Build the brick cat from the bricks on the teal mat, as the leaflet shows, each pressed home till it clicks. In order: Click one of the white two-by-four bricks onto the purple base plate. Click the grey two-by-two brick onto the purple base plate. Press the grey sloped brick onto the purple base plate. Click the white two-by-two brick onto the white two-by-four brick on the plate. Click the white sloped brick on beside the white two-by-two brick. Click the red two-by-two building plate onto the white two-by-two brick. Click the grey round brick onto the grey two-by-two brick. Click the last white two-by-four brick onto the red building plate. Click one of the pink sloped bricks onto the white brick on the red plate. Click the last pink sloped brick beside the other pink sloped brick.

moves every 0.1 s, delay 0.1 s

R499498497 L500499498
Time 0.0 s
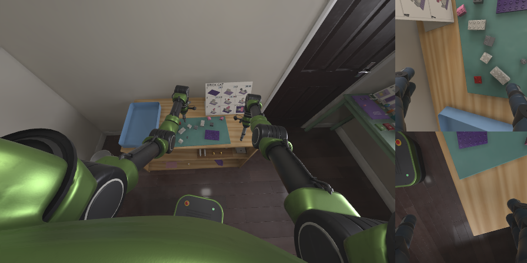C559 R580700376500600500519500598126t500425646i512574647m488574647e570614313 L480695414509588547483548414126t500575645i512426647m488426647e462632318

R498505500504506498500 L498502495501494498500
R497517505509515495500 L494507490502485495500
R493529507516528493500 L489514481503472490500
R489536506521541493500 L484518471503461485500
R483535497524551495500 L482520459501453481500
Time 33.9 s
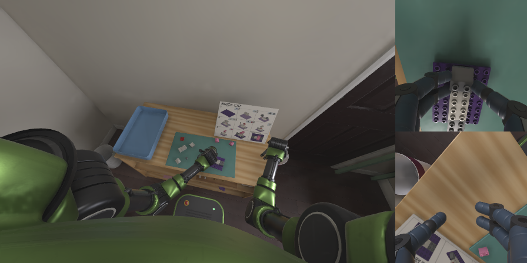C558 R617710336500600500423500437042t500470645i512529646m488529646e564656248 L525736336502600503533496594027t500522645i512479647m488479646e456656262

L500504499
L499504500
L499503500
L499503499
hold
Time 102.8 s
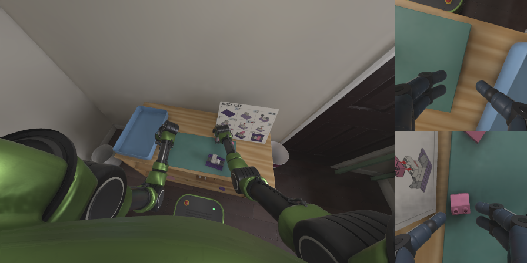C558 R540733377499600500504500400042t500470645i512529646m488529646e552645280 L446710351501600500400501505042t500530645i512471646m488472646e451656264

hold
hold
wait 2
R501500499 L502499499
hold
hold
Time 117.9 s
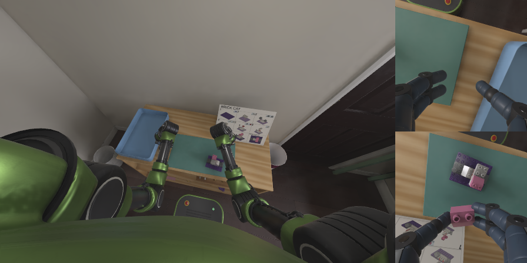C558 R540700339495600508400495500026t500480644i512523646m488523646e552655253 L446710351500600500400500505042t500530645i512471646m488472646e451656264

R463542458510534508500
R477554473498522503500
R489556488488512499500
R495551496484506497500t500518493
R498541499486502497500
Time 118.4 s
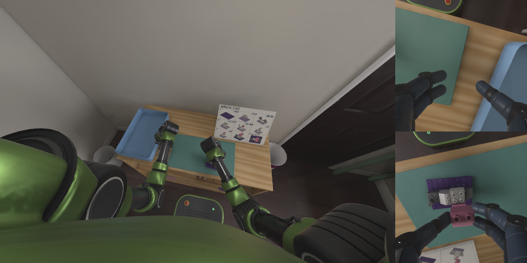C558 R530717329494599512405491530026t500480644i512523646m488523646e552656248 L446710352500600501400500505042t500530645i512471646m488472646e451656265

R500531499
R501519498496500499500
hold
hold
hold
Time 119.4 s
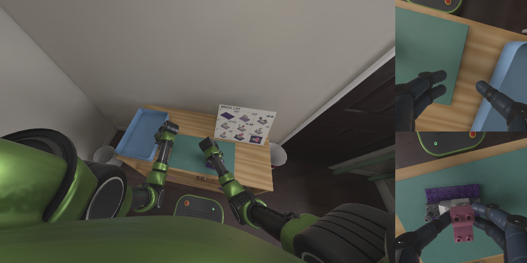C558 R530727328496600502405496532026t500480644i512523646m488523646e549654255 L446710351500600500400500505042t500530645i512471646m488472646e451656265

R501507499499501500500
R501506500
R500505500
R500504499
R500505499
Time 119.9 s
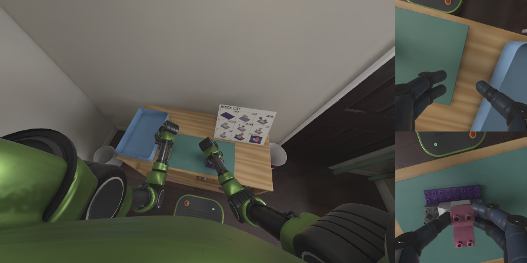C558 R530730329496600501406496533026t500480644i512523646m488523646e549654257 L446710351500600500400500505042t500530645i512471646m488472646e451656265

R501506499
R501507500499500502500
R502509500498500503500
R502509500499500505500
R503510500499500506500t500520492i500484495m500484495
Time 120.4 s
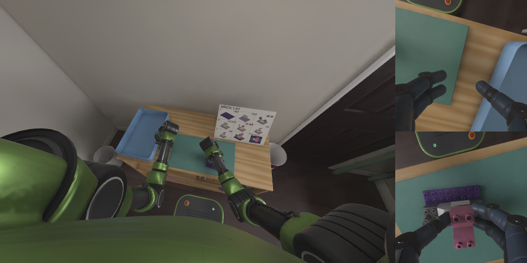C558 R530730330495600500406495533025t500480644i512523646m488523646e549654259 L446710352500600501400500505042t500530645i512471646m488472646e451656266

R503511500500500506500
R502511500499500503500
R500510500499500497500
R499509500498500495500
R499509500499500495500
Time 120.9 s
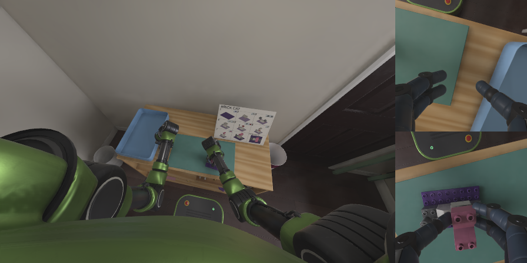C558 R530731330491600499406492533025t500482643i512524646m488524646e550654259 L446710352500600501400500505042t500530645i512471646m488472646e451656266

hold
hold
hold
R500503499501499499500
R499498498502499498500
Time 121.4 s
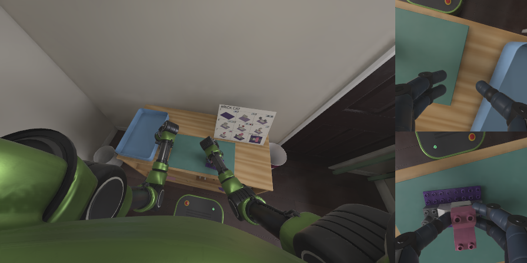C558 R530731330495600498406495533025t500482643i512524646m488524646e549653260 L446710352500600501400500505042t500530645i512471646m488472646e451656266

R499495498
R499493498
R500492498501500499500
R500492498
R501495498
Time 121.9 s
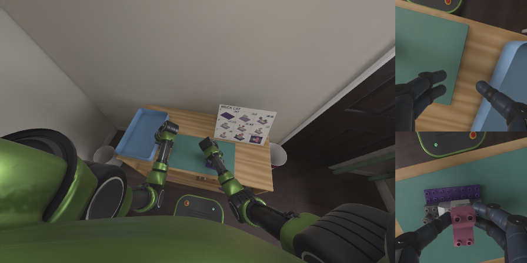C558 R530729328496600500405497533026t500481643i512524646m488524646e549654257 L446710351500600500400500505042t500530645i512471646m488472646e451656264

hold
hold
hold
hold
hold
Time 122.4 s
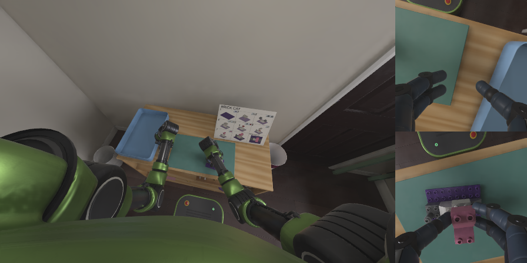C558 R530728329497600500406497533026t500481643i512524646m488524646e549654257 L446710351500600500400500505042t500530645i512471646m488472646e451656265

R492497495500500501500
R481496489
R462499481500500503500
R449507474501500504500
R452523476499500503500
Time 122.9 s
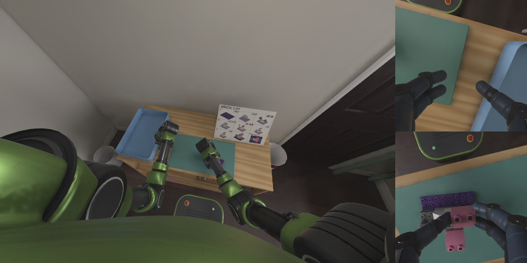C558 R522728325495600501406495533026t500481643i512524646m488524646e548654256 L446710351500600500400500505042t500530645i512471646m488472646e451656265

R464539481496500501500
R479545489
R491543494
R497534497
R500526499
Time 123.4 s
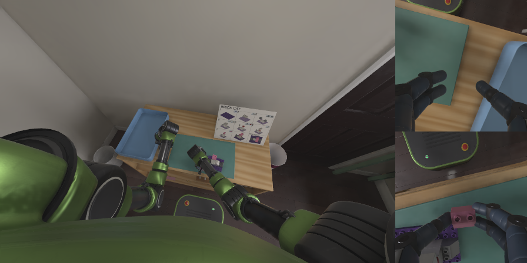C558 R511742320494600497406495533026t500481643i512524646m488524646e542652260 L446710351500600500400500505042t500530645i512471646m488472646e451656265

R500517498
R500511499t500514495i500487496m500486496
Rt500505499i500495499m500495499
Rt500499500i500501500m500501500
Rt500498500i500502500m500502500
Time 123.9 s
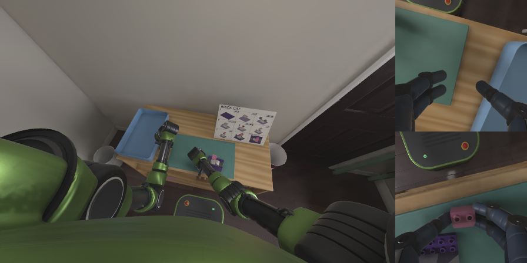C558 R511749319494600497406495533027t500481644i512525646m488525647e540651264 L446710351500600501400500505042t500530645i512471646m488472646e451656265

R501500499t500497500i500503500m500503500
Rt500496500i500504500m500504500
Rt500496500
Rt500496500i500501500m500501500
Ri500499500m500499500
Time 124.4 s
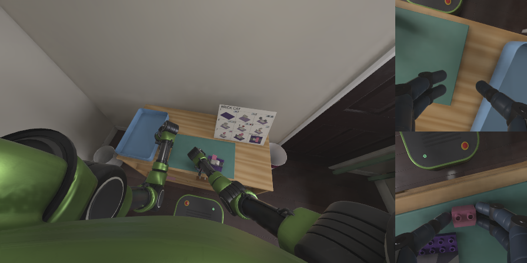C558 R511749319494600497406495533035t500477643i512529647m488530647e540651264 L446710351500600500400500505042t500530645i512471646m488472646e451656265

hold
R500499499
R500495499
R500489499500500499500
R499482499502499496500t500497501
R498478499503498494500t500496502
R498482499503499494500i500501500
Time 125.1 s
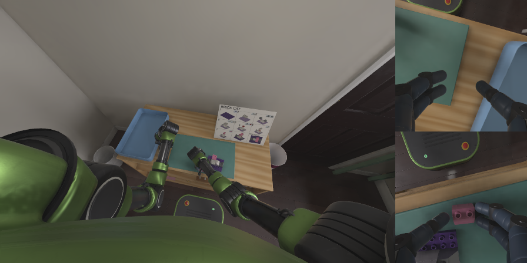C558 R510745319496600498405497532038t500474644i512528647m488528647e540651261 L446710351500600500400500505042t500530645i512471646m488472646e451656265

Rm500501500
Rt500499500
Rt500499500
hold
hold
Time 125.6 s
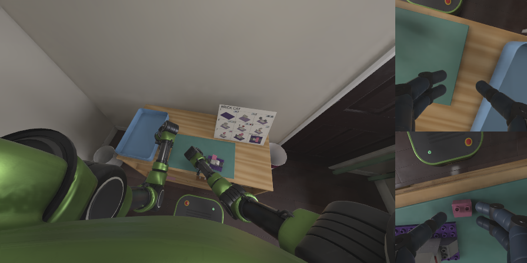C558 R510742320500600500405500532042t500471645i512529647m488529647e540651261 L446710351500600500400500505042t500530645i512471646m488472646e451656265

R499506499
R499513500
R499516500
R500515499
R500511499
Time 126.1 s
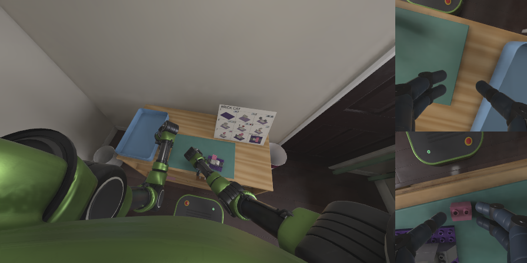C558 R510745320500600500405500532042t500470645i512529647m488529647e538651263 L446710351500600501400500505042t500530645i512471646m488472646e451656265

R500507499
hold
hold
hold
Rt500504500i500496500m500496500
Rt500505500i500495500m500495500
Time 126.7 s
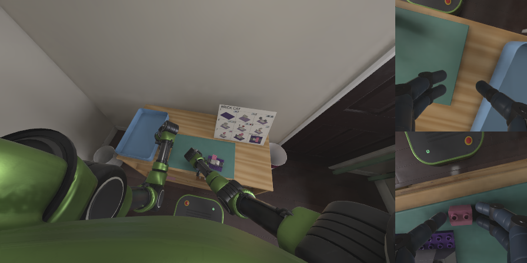C558 R509748320500600500405500532041t500471645i512529647m488529647e537650264 L446710351500600500400500505042t500530645i512471646m488472646e451656265

Ri500495500m500495500
Rt500505500i500495500m500495500
Rt500505500i500495500m500495500
Ri500495500m500495500
Rt500503499i500497499m500497499
Rt500511496i500492497m500492497
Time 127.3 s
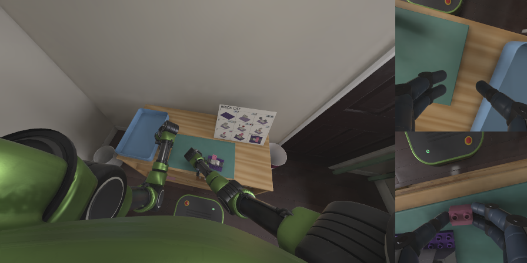C558 R509748320500600500405500532029t500477646i512522647m488522647e537650264 L446710351500600500400500505042t500530645i512471646m488472646e451656265

R501500499t500519492i500486495m500486495
Rt500521491i500484494m500484494
R501498499i500483494m500483494
R500490499
R500479499t500519493
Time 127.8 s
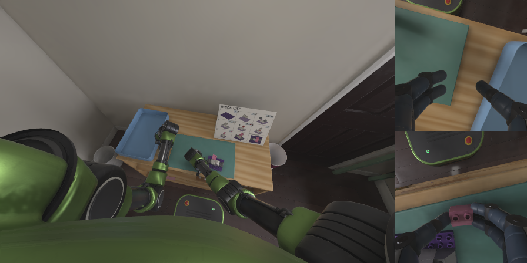C558 R509748320500600500405500532026t500479644i512522646m488522646e537650264 L446710351500600500400500505042t500530645i512471646m488472646e451656265

R501463499
R503450500501499501500
R514443504506500504500
R526444508511500506500
R541458514509501505500
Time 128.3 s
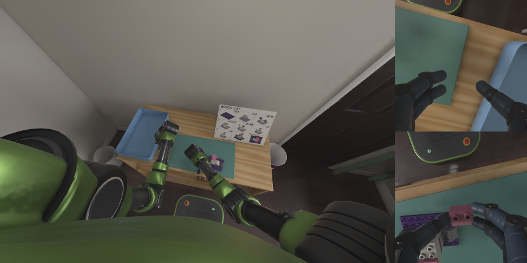C558 R511731321498600503405497531026t500479644i512522646m488522646e543653257 L446710351500600500400500505042t500530645i512471646m488472646e451656265

R549474519503501502500
R547489519496501499500
R538500516493500498500
R523509510494500498500
R512514505
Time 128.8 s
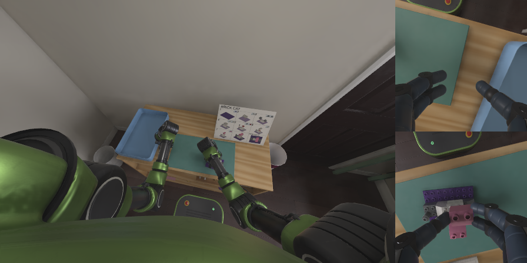C558 R528724328496600503405495532026t500479644i512522646m488522646e549654254 L446710351500600500400500505042t500530645i512471646m488472646e451656265

R504512501
hold
hold
hold
hold
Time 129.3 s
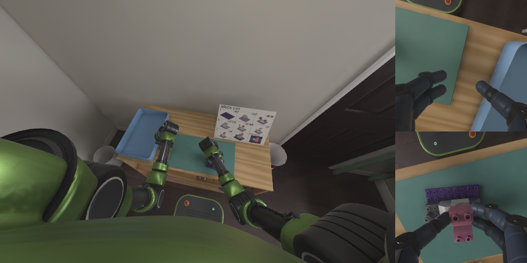C558 R529727329496600502405496532026t500479644i512522646m488522646e549654256 L446710351500600501400500505042t500530645i512471646m488472646e451656265

R501502500499501499500
R501505500498501498500
R501506500
R500505500
R500505499
R500505499
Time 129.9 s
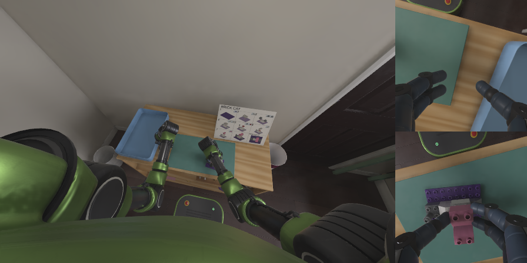C558 R529729329498600500406498533026t500479644i512522646m488522646e548654257 L446710351500600500400500505042t500530645i512471646m488472646e451656265

R501506499
R501505500
R501506500499501501500
R502507501498501502500
R502507501498500504500
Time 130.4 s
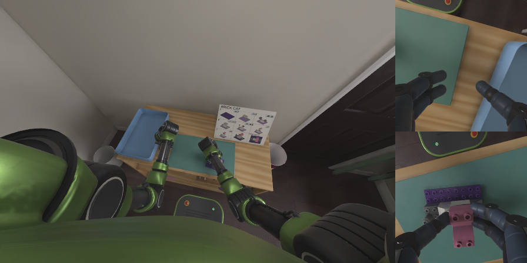C558 R529730329498600500406498533026t500479644i512521646m488522646e548653259 L446710352500600501400500505042t500530645i512471646m488472646e451656265

R503506501499500505500
R503507500500500506500
R503508500501500505500
R501507501500500501500
R500507501499500496500
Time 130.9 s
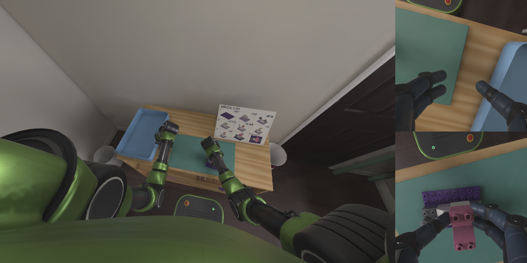C558 R530731330491600499406492533025t500480644i512522646m488522646e549654259 L446710352500600501400500505042t500530645i512471646m488472646e451656266

R500507501498500495500
hold
hold
R501507500500500499500
hold
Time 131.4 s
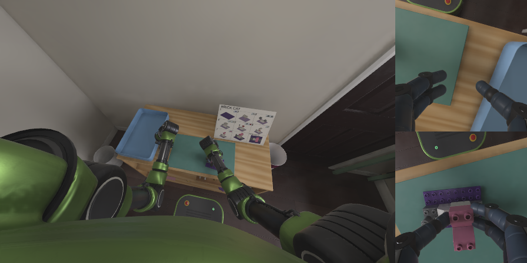C558 R530731330496600497406497533025t500479644i512522646m488522646e548653261 L446710352500600501400500505042t500530645i512471646m488472646e451656266

hold
R501503499501500499500t500510497i500492498m500492498
R500501498503500498500t500499500i500499500m500499500
R500499498t500499500i500501500m500501500
R500498499t500498500i500503500m500503500
R501496499t500497500i500504500m500504500
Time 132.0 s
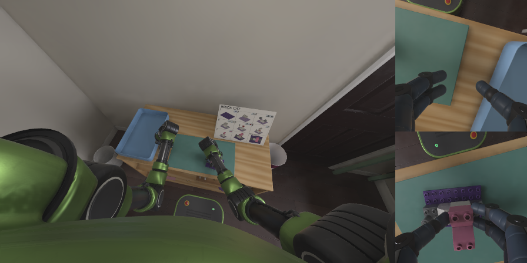C558 R530731329497600499406498533029t500477644i512523646m488523646e548653259 L446710352500600500400500505042t500530645i512471646m488472646e451656265

R500494499t500497500
R500486498
R500476498502500500500t500495500i500504500m500504500
R501460498510500503500t500487501i500512500m500512500
R502447494519500505500t500483501i500516500m500516500
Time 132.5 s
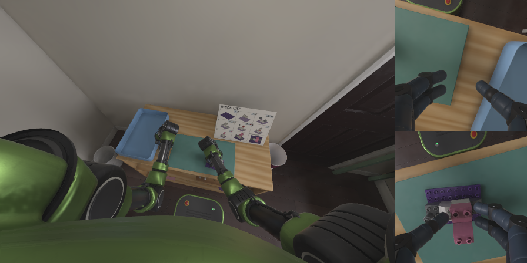C558 R529727329498600500406498533037t500473644i512527646m488527646e549654257 L446710351500600501400500505042t500530645i512471646m488472646e451656265

R506443482523500506500
R511448468522501505500i500507500m500507500
R514464459516501503500
R515481459510501501500
R511493471
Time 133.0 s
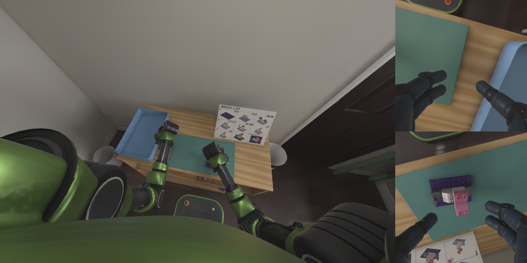C558 R532708322492596526406483531069t500457645i512542646m488542646e558657236 L446710351500600500400500505042t500530645i512471646m488472646e451656265

R506499484
hold
R501500497
hold
hold
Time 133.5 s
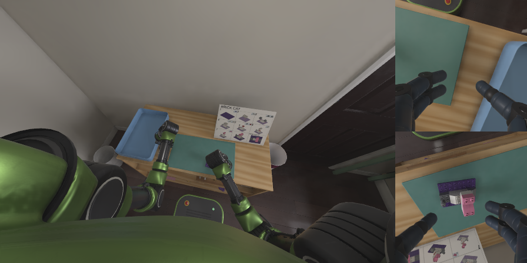C558 R534706315492595530407482531069t500456645i512542646m488542646e562656228 L446710352500600500400500505042t500530645i512471646m488472646e451656265

hold
hold
hold
hold
hold
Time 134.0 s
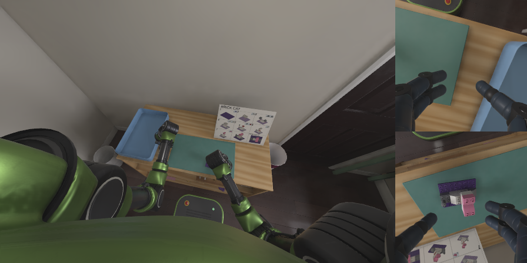C558 R535706315492595530407482531069t500456645i512542646m488542646e562656228 L446710352500600500400500505042t500530645i512471646m488472646e451656265

hold
hold
hold
hold
hold
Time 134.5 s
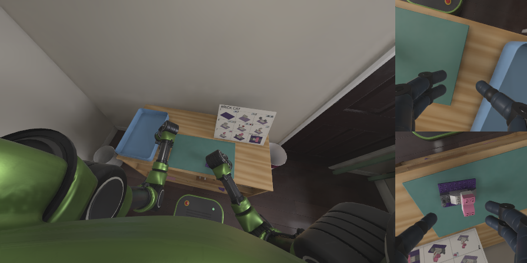C558 R535706315492595530407482531069t500456645i512542646m488542646e562656228 L446710352500600501400500505042t500530645i512471646m488472646e451656265

done
